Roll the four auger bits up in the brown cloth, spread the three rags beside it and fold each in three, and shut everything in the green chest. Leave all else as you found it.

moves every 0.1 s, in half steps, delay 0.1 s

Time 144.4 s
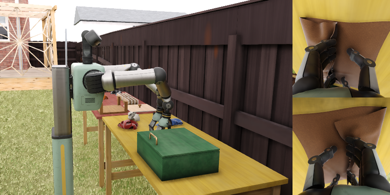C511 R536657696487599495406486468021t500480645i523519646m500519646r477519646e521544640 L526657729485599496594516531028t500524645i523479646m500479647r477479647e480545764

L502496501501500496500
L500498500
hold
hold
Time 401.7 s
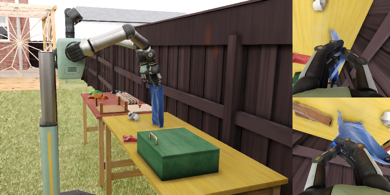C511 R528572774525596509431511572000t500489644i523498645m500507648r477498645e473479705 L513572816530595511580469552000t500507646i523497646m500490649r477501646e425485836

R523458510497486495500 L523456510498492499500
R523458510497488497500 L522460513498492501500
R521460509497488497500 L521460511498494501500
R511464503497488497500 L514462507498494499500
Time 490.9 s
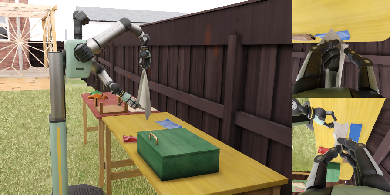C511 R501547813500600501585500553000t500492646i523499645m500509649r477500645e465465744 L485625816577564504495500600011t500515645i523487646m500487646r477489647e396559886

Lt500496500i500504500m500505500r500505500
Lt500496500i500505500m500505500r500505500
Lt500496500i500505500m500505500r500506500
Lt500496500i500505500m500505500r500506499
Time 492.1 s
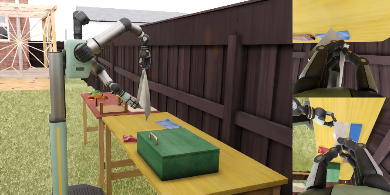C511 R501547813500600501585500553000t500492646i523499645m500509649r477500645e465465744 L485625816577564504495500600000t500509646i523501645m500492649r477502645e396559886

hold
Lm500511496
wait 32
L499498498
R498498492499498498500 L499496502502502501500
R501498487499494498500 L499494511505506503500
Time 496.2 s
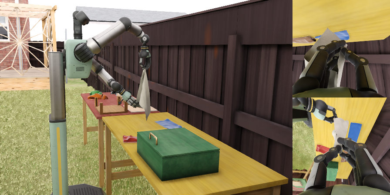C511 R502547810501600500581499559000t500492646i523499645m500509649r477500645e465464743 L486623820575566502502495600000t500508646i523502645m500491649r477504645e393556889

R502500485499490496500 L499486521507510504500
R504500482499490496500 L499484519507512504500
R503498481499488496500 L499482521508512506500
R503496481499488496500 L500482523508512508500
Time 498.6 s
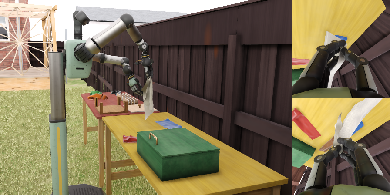C511 R510564787520598499527496596000t500492646i523499645m500509649r477500645e472463722 L492603846549587495567466565000t500508646i523502645m500491649r477504645e400529897

R504534476499486496500 L510492506510516508500
R505536478499486496500e519526487 L509492504512516507500
R505534478499484496500e525534483 L509490504512516507500
R505532478499484496500e521528484 L509490502510516508500
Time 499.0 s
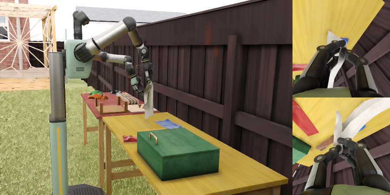C511 R511572783523597500516496599000t500492646i523499645m500509649r477500645e476468717 L495602848544590496577465553000t500508646i523502645m500491649r477504645e404527895

R505530480499486496500 L509488502510514506500
R505530480497486495500 L508486500510514506500
R503526481498486494500 L510482499510514506500
R503524481499486496500e512522484 L510480499510514506500
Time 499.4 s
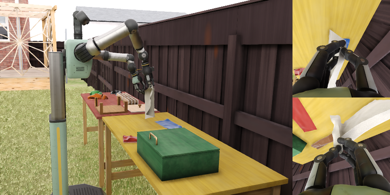C511 R513578779526597501505497600000t500492646i523499645m500509649r477500645e478471715 L497599848540592498584465542000t500508646i523502645m500491649r477504645e409524892

R503520481499488496500t500509496e516528481 L507482496510512506500
R503518481499488496500e514526484 L509478496510512506500
R503516481499488496500 L509476494508512506500e528470482
R504514482499490498500 L509476494508512506500e526468483
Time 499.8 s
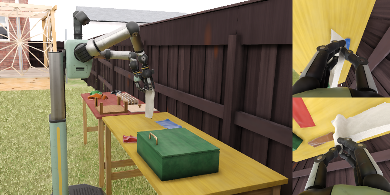C511 R514583775528596503495498600000t500492646i523499645m500510649r477500645e480475710 L499595848535594501589466532000t500508646i523502645m500491649r477504645e414519889

R502510485498490499500e508512490 L507474496508512506500e526470481
R503506487497490497500e509516487 L509472494507510504500e524468481
R500506485499490496500e509520485 L507474494507508504500e522470482
R502504485499490496500e508516483 L507472494507508504500e522470480
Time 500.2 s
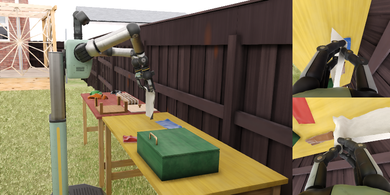C511 R515585772530595504488500599000t500492646i523499645m500510649r477500645e482478706 L502590847532595503592468522000t500508646i523502645m500491649r477503645e419512886

R501502487499492498500e507516486 L506474492505508505500e518470483
R501500489499494498500e505516488 L504478493505508503500e516472483
Re505512495 L501486498
hold
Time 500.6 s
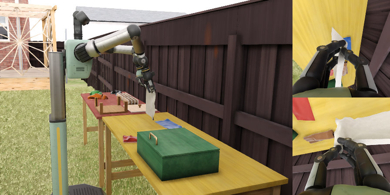C511 R516585770530595505483500599001t500492646i523499645m500510649r477500645e482480703 L503585846530595505594469517000t500508646i523502645m500491649r477503645e421506883

hold
hold
hold
hold
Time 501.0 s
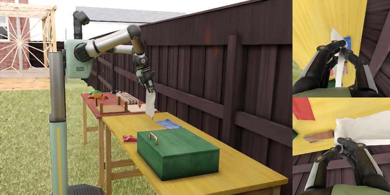C511 R516585771531595505483500599001t500492646i523499645m500510649r477500645e483480703 L503586846530595505594469517000t500508646i523502645m500491649r477503645e421506883

hold
hold
hold
hold
hold
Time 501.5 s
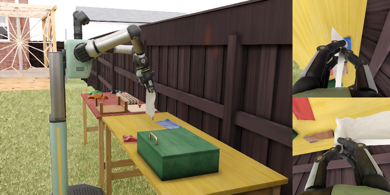C511 R516585771531595505483500599001t500492646i523499645m500510649r477500645e483480703 L503586846530595505594469517000t500508646i523502645m500491649r477503645e421506883

hold
hold
hold
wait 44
R500514500500498500500 L498514499e507502494
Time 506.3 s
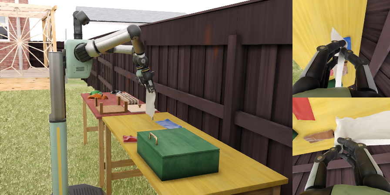C511 R516585771531595505483500599001t500492646i523499645m500510649r477500645e483480703 L503586846530595505594469517000t500508646i523502645m500491649r477503645e421506883

R503532503e514534507 L499530498e504498493
R501542502501500502500e518550504 L498540501e505506497
R498544499499500504500e516544504 L496542499499502498500
R489542497499500504500 L487542497
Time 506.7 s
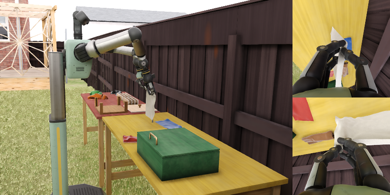C511 R516592771529595505483500598000t500492646i523499645m500510649r477500645e485488704 L503593846530595505594469517000t500508646i523502645m500491649r477503645e422508883

R478538495501500504500 L478540495
R469536494501500504500 L467538494
R464536491499500504500 L461534494501500498500
R461536492499500504500 L459534492
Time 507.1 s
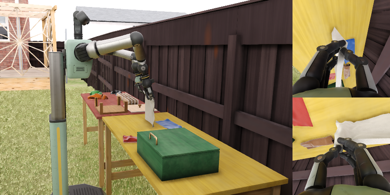C511 R512601770526596505483499598000t500492646i523499645m500510649r477500645e487493704 L498601845531595505594469516000t500508646i523502645m500491649r477503645e419512885

R457538493499500504500 L456538491
R456540491499500504500 L454540491e481536515
R454542489499500504500 L453540494499500498500e477534516
R454542491501500504500 L452542492
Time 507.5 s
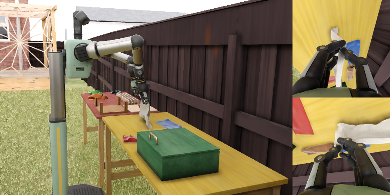C511 R503610769523597504482500598000t500492646i523499645m500510649r477500645e488498704 L489610843532595506593468516000t500508646i523502645m500491649r477503645e415519889

R452542490501500504500e504526507 L452542492
R454542489499500504500e504522514 L452542492
R454544489500498506500 L452544490
R456544491499500504500e505542503 L454544489499500498500
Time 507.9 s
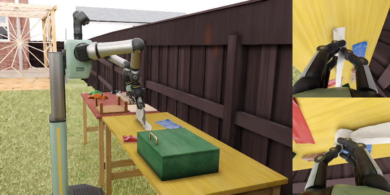C511 R493620767519598504482499598000t500492645i523499645m500510649r477500645e489504706 L479620842533594505593467516000t500508646i523502645m500491649r477503645e411524891

R454544491499500504500e505560495 L452544492
R454544491499500504500 L452542492
R453544487501500504500 L452544490
R454542489501500504500 L454542491501500498500
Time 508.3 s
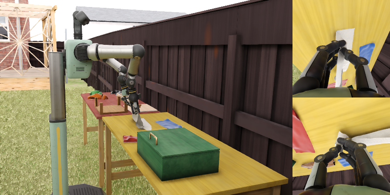C511 R483629765516599504482499598000t500492645i523499645m500510649r477500645e490515706 L469630840533594506593466516000t500508646i523502645m500491649r477503645e407530893

R454542489499500504500 L452542490
R456540491499500504500 L454540489
R457540493499500504500 L456538491
R456540491500500506500 L454538491
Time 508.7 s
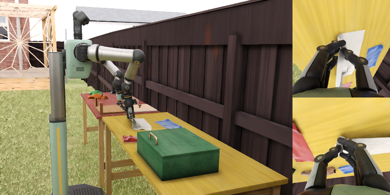C511 R473639764513599504482498598000t500492645i523499645m500510649r477500645e489523708 L460639838534594506592465516000t500508646i523502645m500491649r477503645e403536894

R458536490e495550487 L457536493499500498500
R458534490501500504500 L459534492
R461532492501500504500 L459530494e483514505
R464528495499500504500 L462528496499500498500e483510505
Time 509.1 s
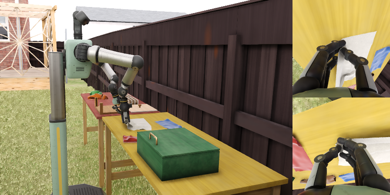C511 R464647762509600504483498598000t500492645i523499645m500510649r477500645e488532707 L451647837535594506592465516000t500508646i523502645m500491649r477503645e398541894

R464526497499500504500 L464526497
R467524498499500504500 L465524499
R469524500500500506500 L467522500
R471520501 L469518500499502498500
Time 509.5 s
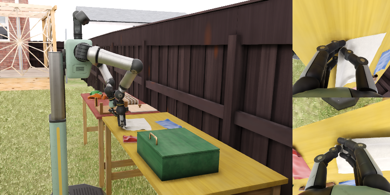C511 R457653762506600503483498598000t500492645i523499645m500510649r477500645e486538709 L443653837535593506592464516000t500508646i523502645m500491649r477503645e394543895

R475514500501500504500 L473514501
R479510499501500504500 L480512501499500498500
R485508500499500504500 L484510500
R492506500499498504500 L490504501
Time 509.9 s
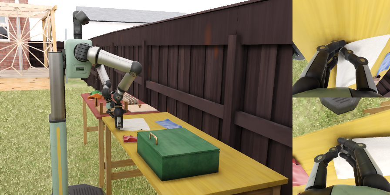C511 R452656762502600504483497598000t500492645i523499645m500510649r477500645e486541710 L438657837536593506592463516000t500508646i523502645m500491649r477503645e391544896

R496504501499500504500 L494500500501500498500
R498500499501500504500 L498500499
hold
hold
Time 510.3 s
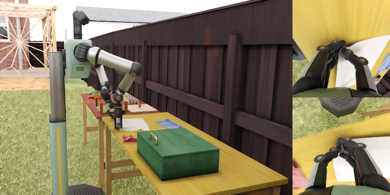C511 R451657763499600503482497598000t500492645i523499645m500510649r477500645e486541709 L437657838537593507591462516000t500508646i523502645m500491649r477503645e390545896

L498498499
hold
hold
R498500501 L498498501
hold
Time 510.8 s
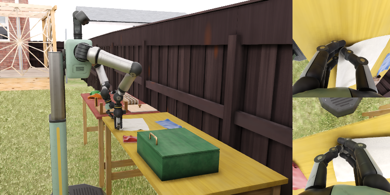C511 R451657763499600504482496598000t500492645i523499645m500510649r477500645e485541709 L437657838537593507591462516000t500508646i523502645m500491649r477503645e390545896

L498500501
hold
hold
hold
R500498494t500506497i500502500m500491496r500502500 L499496498t500494496i500498500m500509496r500498500
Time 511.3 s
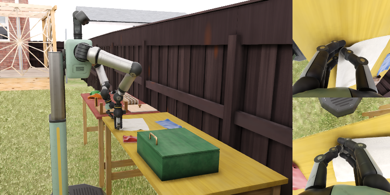C511 R451657763499600504482496598000t500492645i523499645m500510649r477500645e485541709 L437657838537593507591462516000t500508646i523502645m500491649r477503645e390545896

R499498490t500496499i500512502m500501498r500511502 Lt500504499i500487502m500499498r500487502
R501498487t500484500i500518501m500512498r500519501 Lt500516499i500478502m500488498r500476502
R501496489t500480500i500520501m500513498r500523501 L498496499t500519500i500476502m500488498r500480501
R501496489i500516500m500514499r500516500 Lt500517500i500482500m500485499r500485500
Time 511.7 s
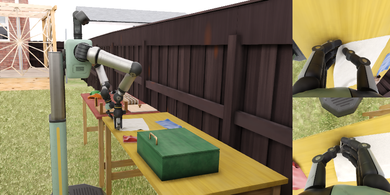C511 R452656761499600504482496598018t500482645i523514646m500518647r477515646e486540707 L437657838537593507591462516017t500518645i523484647m500484647r477485647e390544896

R499496490i500512500r500511500 L499496498t500510500r500489500
Rr500505500 Li500495500
hold
hold
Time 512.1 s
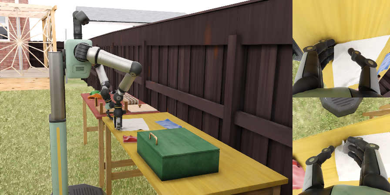C511 R452656760499600504482496598036t500472645i523526646m500526646r477526647e486540706 L437656838537593507591462516036t500528645i523474647m500474647r477475647e390544897

hold
R499490498 L498488499
R499480498e505484503 L498478499
R498470499e507476504 L500470500
R498466499 L499466498
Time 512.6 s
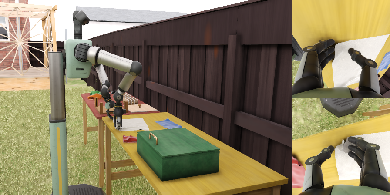C511 R452653760499600504482496598036t500472645i523526646m500526646r477526647e487537706 L437654838537593507591462516036t500528645i523474647m500474647r477474647e389542898

R499462498 L498462499
R498464499 L498466499
R498478501 L499478498
R498492499
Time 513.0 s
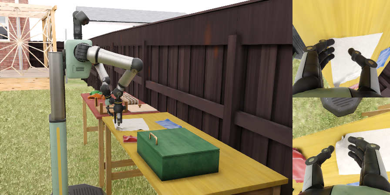C511 R452646760499600504482496598036t500472645i523526646m500526646r477526647e488533706 L437646838537593506591462516036t500528645i523474647m500474647r477474647e388540899

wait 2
L498498499
hold
R500504500500502500500t500504500i500497500m500497500r500497500
R501512504500506500500t500503499i500499500m500499500r500499500
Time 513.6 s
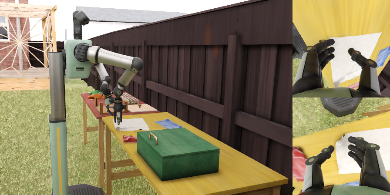C511 R452646760499600503482496598036t500472645i523526646m500526646r477526647e488533706 L437646838537593507591462516036t500528645i523474647m500474647r477474647e388539899

R502518506500508500500t500506499i500498500m500497500r500497500
R502520506498508499500t500502500i500498500
R503520505498508499500t500502500i500499500m500499500r500499500
R502520506500508500500t500505499i500497500m500498500r500497500
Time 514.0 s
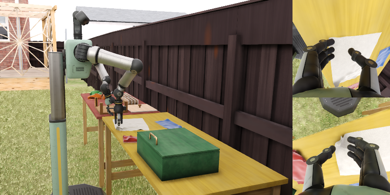C511 R453650761500600502488498599029t500476645i523524646m500523646r477523646e487537708 L437646838537593507591462516036t500528645i523474647m500474647r477474647e388539899

R501520504t500499500i500501500m500501500r500501500
R499518502500502500500t500499500i500499500m500499500r500499500
R498518501
R498518499
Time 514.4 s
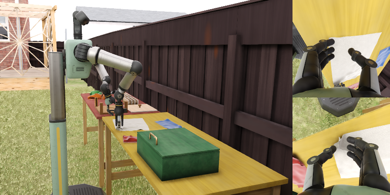C511 R453654763499600502491498600028t500477644i523523646m500523646r477523647e486540709 L437646838537593507591462516036t500528645i523474647m500474647r477474647e388539899

R500518500
R498520501
R498514499
R498506499
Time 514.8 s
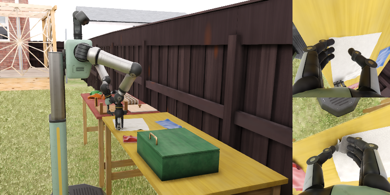C511 R453659763499600502491498600028t500477644i523522646m500522646r477522646e485543710 L437646838537593507591462516036t500528645i523474647m500474647r477474647e388539899

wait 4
R499500498
hold
hold
R498502499
hold
hold
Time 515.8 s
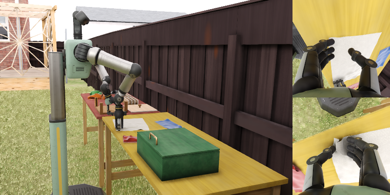C511 R453659763500600502491498600028t500477644i523522646m500522646r477522646e485543710 L437646838537593507591462516036t500528645i523474647m500474647r477474647e388539899

Rt500499501
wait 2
R499502496t500494501i500504500m500504500r500504500
R498500494t500490501i500508500m500508500r500508500
R500500492t500485500i500510500m500510500r500510500
R499502490t500485500r500508500
R499502490t500487500
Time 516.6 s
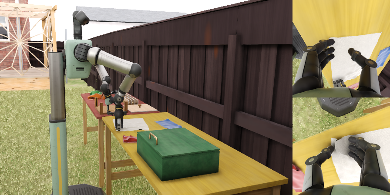C511 R453659762500600502491498600044t500468645i523530646m500530646r477530647e485543709 L437646838537593506591462516036t500528645i523474647m500474647r477474647e388539899

R499500490t500491500m500502500
R499500490
R498502492t500502500i500499500m500499500r500498500
R498500494t500509500i500497500m500497500r500497500
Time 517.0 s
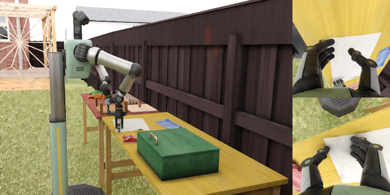C511 R453659761499600502491498600056t500459645i523532646m500533646r477533647e485543708 L437646838537593506591462516036t500528645i523474647m500474647r477474647e388539899

Rt500501500i500501500m500501500r500501500
Rt500503500m500501500
Rt500502500i500499500m500499500r500499500
Rt500506500i500496500m500496500r500496500
Rt500508499i500495500m500495500r500494500
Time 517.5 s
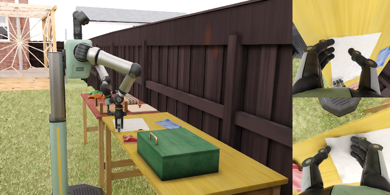C511 R453659760499600502491498600050t500463645i523532646m500532646r477532647e485543707 L437646838537593507591462516036t500528645i523474647m500474647r477474647e388539899

hold
R499498498500500500500t500504500
R499496498t500501500r500499500
R498492501502500499500t500499500i500501500m500502500r500502500
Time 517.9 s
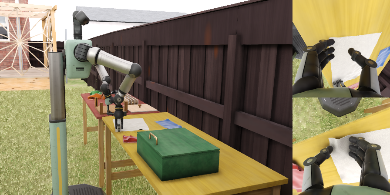C511 R453659760499600501491499600040t500470644i523528646m500528646r477527647e485542707 L437646838537593507591462516036t500528645i523474647m500474647r477474647e388539899

R498484501t500498500i500503500m500503500r500504500
R498478499m500503500
R497474497t500498501
R499468496
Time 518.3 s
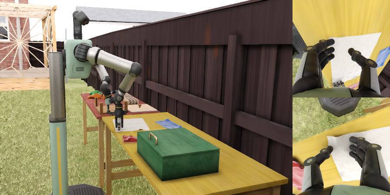C511 R453655760500600502491498600044t500469644i523530646m500530646r477530647e486540706 L437646838537593507591462516036t500528645i523474647m500474647r477474647e388539899

R499462498
R498460499
R498474499
hold
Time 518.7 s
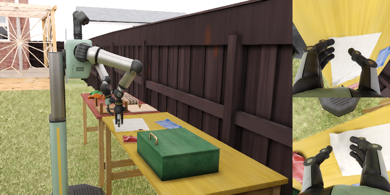C511 R453648760500600503491497600046t500467645i523531646m500530646r477531647e487536705 L437646838537593507591462516036t500528645i523474647m500474647r477474647e388539899

R499498498
hold
Rt500502500i500499500m500499500r500499500 L499498498
R502486501t500505500i500496500m500496500r500496500 L502486499
R507470504t500503499i500499500m500499500r500499500e507474502 L504472501
